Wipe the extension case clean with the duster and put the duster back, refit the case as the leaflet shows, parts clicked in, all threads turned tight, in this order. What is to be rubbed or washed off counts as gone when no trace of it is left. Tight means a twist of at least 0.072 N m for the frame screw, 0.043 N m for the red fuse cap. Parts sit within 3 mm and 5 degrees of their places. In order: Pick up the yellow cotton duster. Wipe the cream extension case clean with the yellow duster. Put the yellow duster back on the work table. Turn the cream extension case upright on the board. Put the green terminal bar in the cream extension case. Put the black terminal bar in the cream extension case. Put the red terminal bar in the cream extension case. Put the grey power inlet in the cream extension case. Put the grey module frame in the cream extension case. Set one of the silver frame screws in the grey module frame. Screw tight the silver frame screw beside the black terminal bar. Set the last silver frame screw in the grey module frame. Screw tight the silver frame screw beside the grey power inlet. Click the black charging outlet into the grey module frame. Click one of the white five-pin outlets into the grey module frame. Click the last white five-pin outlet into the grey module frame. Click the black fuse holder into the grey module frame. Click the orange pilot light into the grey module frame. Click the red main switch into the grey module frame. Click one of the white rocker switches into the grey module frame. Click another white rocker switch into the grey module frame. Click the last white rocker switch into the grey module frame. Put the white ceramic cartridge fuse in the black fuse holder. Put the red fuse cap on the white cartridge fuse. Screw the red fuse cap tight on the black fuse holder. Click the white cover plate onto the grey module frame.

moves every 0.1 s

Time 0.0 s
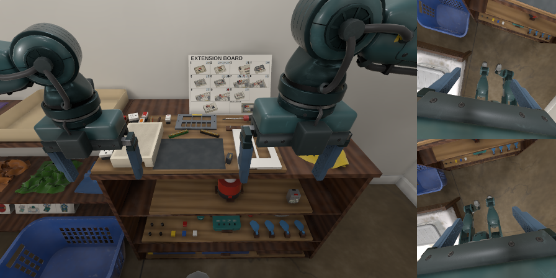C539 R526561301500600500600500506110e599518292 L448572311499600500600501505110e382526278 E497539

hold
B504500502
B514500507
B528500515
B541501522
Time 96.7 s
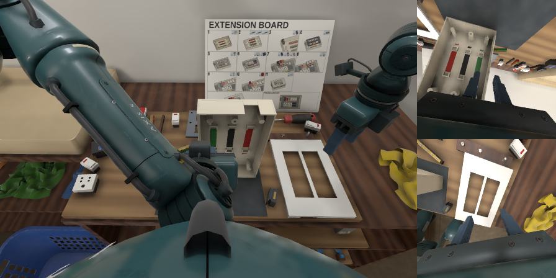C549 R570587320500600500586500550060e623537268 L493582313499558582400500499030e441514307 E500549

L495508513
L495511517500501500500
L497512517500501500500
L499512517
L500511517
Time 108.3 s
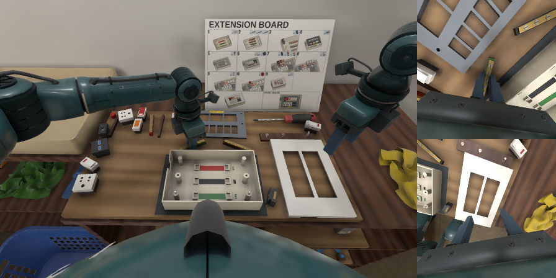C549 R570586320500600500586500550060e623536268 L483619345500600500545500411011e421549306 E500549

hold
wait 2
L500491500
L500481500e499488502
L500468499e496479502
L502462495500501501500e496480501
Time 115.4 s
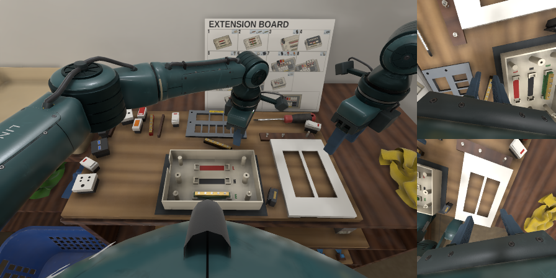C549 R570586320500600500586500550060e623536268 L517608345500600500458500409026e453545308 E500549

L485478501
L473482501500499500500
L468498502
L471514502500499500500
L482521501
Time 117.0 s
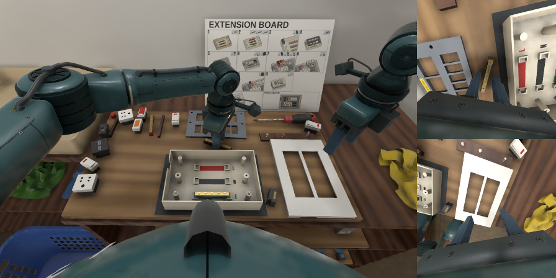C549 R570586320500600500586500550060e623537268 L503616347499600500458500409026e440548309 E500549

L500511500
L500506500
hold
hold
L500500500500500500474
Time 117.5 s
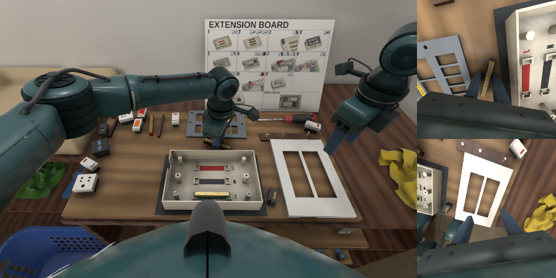C549 R570586320500600500586500550060e623537268 L503619347499600501458500409026e441549308 E500549

hold
hold
hold
hold
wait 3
L500492500
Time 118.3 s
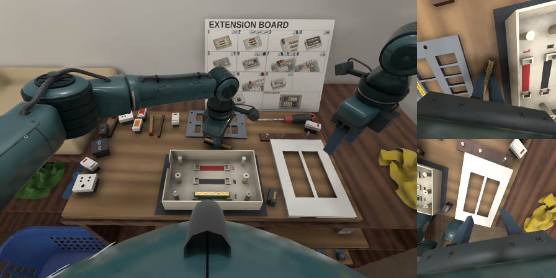C549 R570586320500600500586500550060e623537268 L503619347499600500458500409011e441549308 E500549

L500482500
L499470499
L498464495500499500500e492478503
L497467482500493500500
L495476465499486500500
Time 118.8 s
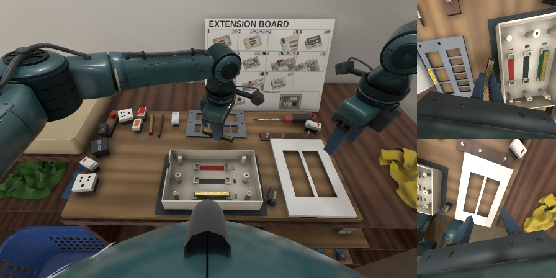C549 R570586320500600500586500550060e623536268 L502603342500600501464501407011e436541309 E500549

L492487454499482500500
L491496450499480501500
L493503452499479501500
L494509457499481500500
L495518470499488500500
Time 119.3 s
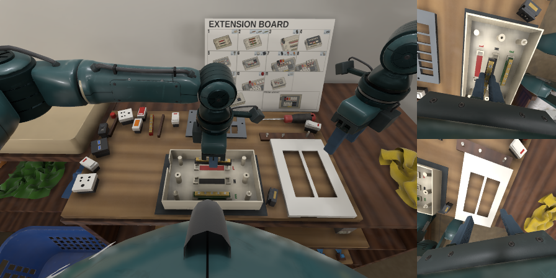C549 R570586320500600500586500550060e623536268 L499604318500600500497500400011e426540308 E500549

L498525483e499509499
L500524494e500510499
L500518498500500500500e500509499
hold
L500503500
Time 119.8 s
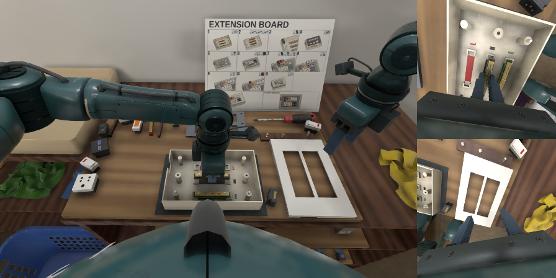C549 R570586320500600500586500550060e623536268 L498613316499600500499500400011e426545308 E500549

hold
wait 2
L500501500
L500503500501499500500
L500505500
L500506500
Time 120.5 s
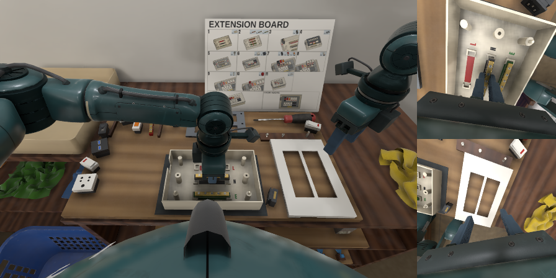C549 R570586320500600500586500550060e623536268 L499614316499600501500501400011e426546308 E500549

L500506500
L500506501
L500506501
L500506500
L500506500
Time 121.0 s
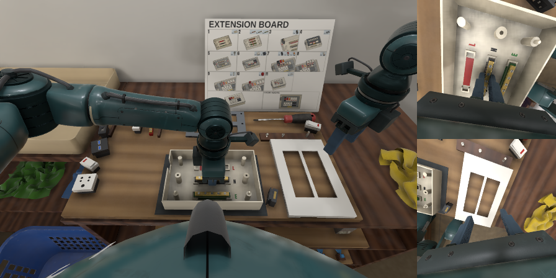C549 R570586320500600500586500550060e623536268 L498617316499600501500501400011e426548307 E500549

L500505500
L500500500
hold
hold
hold
hold
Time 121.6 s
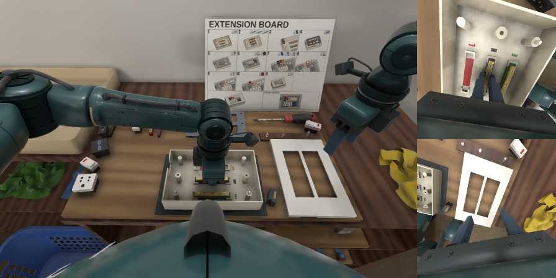C549 R570586320500600500586500550060e623536268 L499617316500600501500501400011e426548307 E500549

hold
L500500500500500500510
L500500500500500500507
hold
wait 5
L500497500
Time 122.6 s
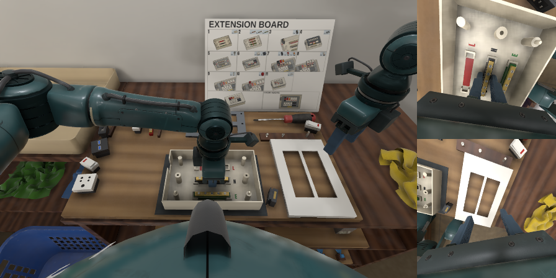C549 R570586320500600500586500550060e623536268 L499617316499600501500501400018e426548307 E500549

L500489500
L498479501500500500540
L494467505500500500540
L488464513500499500540
L477474526500498500540
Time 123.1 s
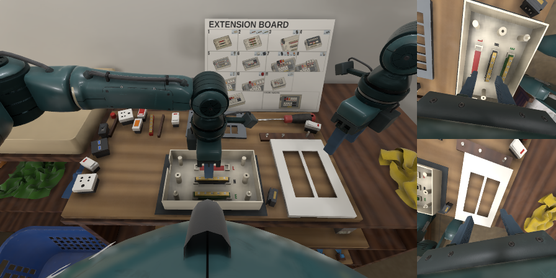C549 R570586320500600500586500550060e623536268 L495604319500600501501501400045e423542308 E500549

L467488536499497500540
L462497541499496500540
L462499542500496500540e478495493
L462500541500496500537
L462500542500496500500
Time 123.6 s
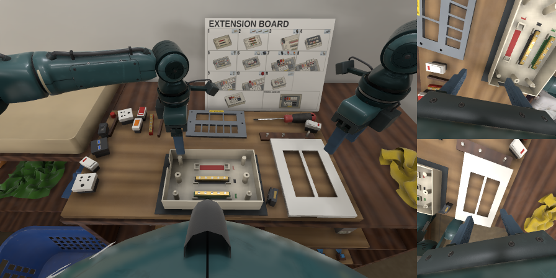C549 R570586320500600500586500550060e623536268 L475601340500600500508500400090e411539304 E500549

L462501542500497500500
L462501541501497500500
L462501541501496500500
L463502540500496500500
L467506536500497500500e507502503
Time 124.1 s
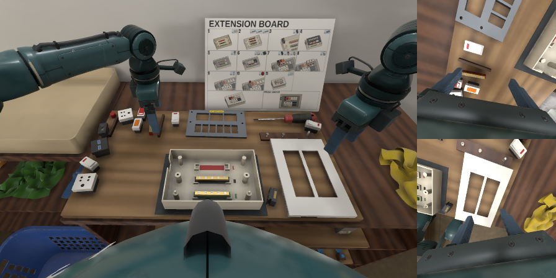C549 R570586320500600500586500550060e623536268 L455602361500600499514499401104e409540303 E500549

L474510529500498500500e508503502
L485514517e506505501
L495515507e505507502
L500509502
hold
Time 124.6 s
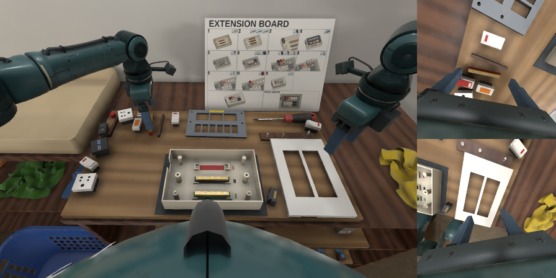C549 R570586320500600500586500550060e623536268 L449608368500600499515499401104e412542304 E500549

hold
hold
hold
L498507501501500500500
L496514502501501500500
L496518502
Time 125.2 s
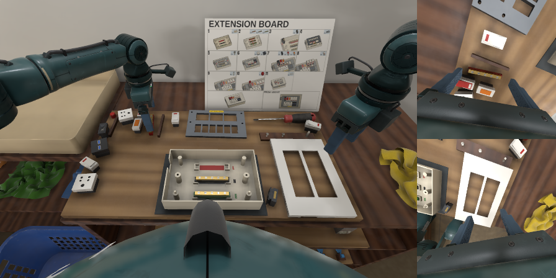C549 R570586320500600500586500550060e623536268 L449610368500600500515500401104e412544304 E500549

L499518501
L500517500
L500515500
L500509500
hold
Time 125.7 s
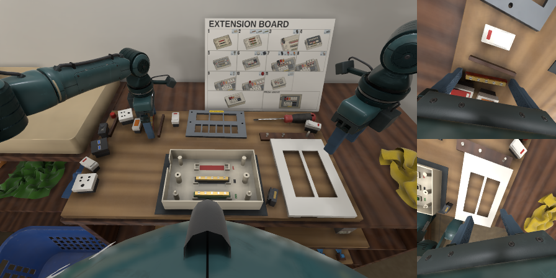C549 R570586320500600500586500550060e623536268 L448618368500600500514500401104e413548304 E500549

hold
hold
L500499500500500500460
L500500500500500500460
L500500500500500500460
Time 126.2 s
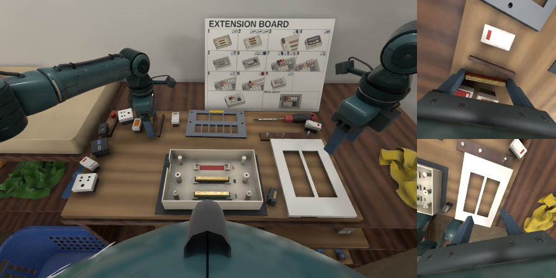C549 R570586320500600500586500550060e623536268 L448618368500600500514500401090e413548304 E500549

L500500500500500500460
L500500500500500500490
L500500500500500500490
L500500500500500500490
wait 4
L500491500
L500481500
L501469500
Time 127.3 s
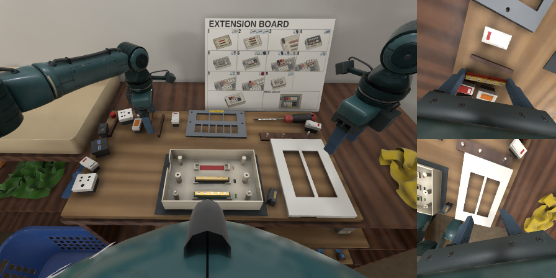C549 R570586320500600500586500550060e623536268 L448613368500600501514500401089e412546304 E500549

L503464498500499500500e494480499
L509467492500492500500e494480499
L518477484499484501500
L527489477499477501500
L533496472500473500500
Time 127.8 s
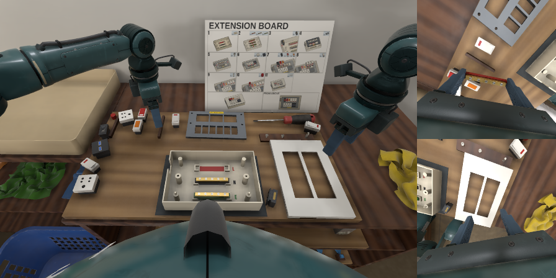C549 R570587320500600500586500550060e623537268 L457602361499600501538501408089e410540304 E500549

L535499470500471500500
L535500469499470500500
L536500470499470500500e508498503
L536500470500470500500e510497504
L536499470500470500500
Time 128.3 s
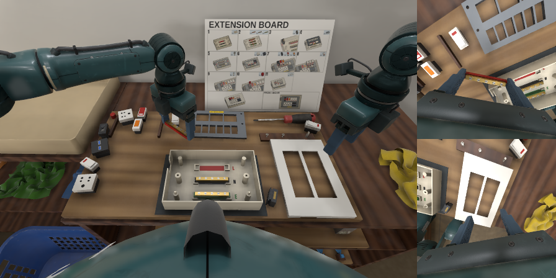C549 R570586320500600500586500550060e623536268 L476601345499600501580501440089e413539305 E500549

L536500469499471500500
L536500470499471500500
L535501470500470500500
L533503471500470500500
L529507474500472500500e519503504
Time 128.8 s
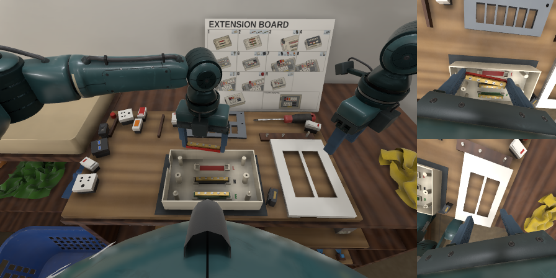C549 R570586320500600500586500550060e623536268 L494602330499600500599501489089e422540308 E500549

L520516482500482500500
L511524491500492500500
L504525497
L501519499
L501510500
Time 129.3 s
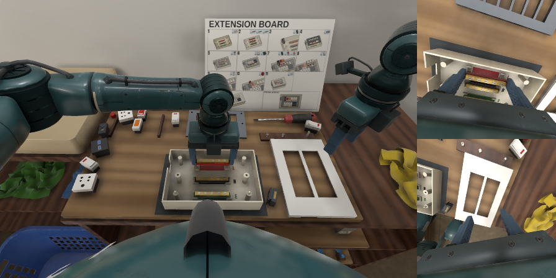C549 R570586320500600500586500550060e623536268 L499612326499600500600501500089e427545308 E500549

hold
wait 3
L499501500
L498503500
L498505500501500499500
L499505500
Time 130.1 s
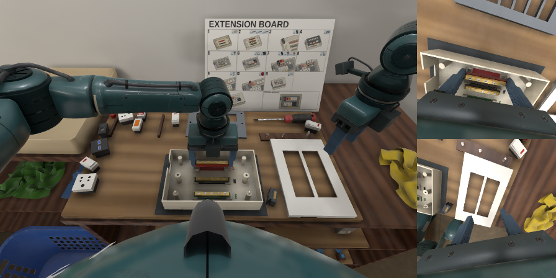C549 R570586320500600500586500550060e623536268 L498614326500600501600500500089e427546308 E500549

L500506500
L500506500
L500506500
L500506500
L501506499
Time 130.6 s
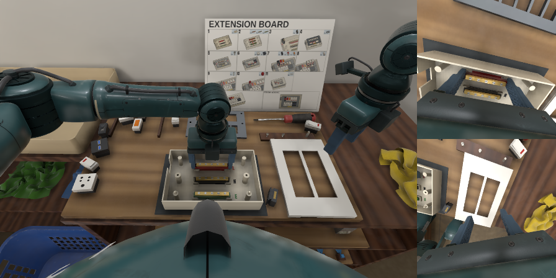C549 R570586320500600500586500550060e623536268 L498616327500600501600500500089e427548308 E500549

L500500500
hold
hold
hold
hold
hold
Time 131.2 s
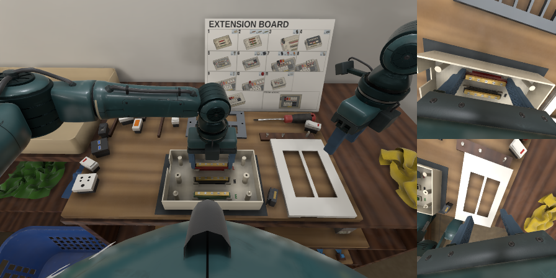C549 R570586320500600500586500550060e623536268 L498616327500600501600500500089e427548307 E500549

L501500499500500500510
L501500499500500500507
hold
hold
L500499500
L500492500
